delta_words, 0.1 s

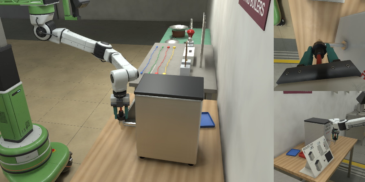R -101 702 1123, 0 100 0, 100 0 0, 45. Base. Camera 888, -1 44 90, 100 3 0

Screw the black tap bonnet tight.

R right 1 up 1 away 2 cw 29 close 10 B500500500
